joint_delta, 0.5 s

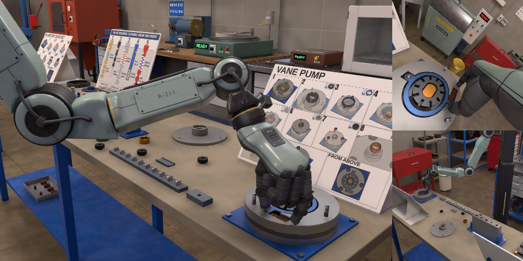R joints -17 21 85 -31 -84 55, 683 82 67, 0 0 -100, 75 -66 0, 32, tips 19 21 149, 19 91 150, 8 54 82, -14 49 74. Torso joints 693. Base. Camera 622 -575 430, -14 94 -31, 99 15 0

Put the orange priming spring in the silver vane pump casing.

R500504515501483490493t501507499i501495499m500499505r500500504
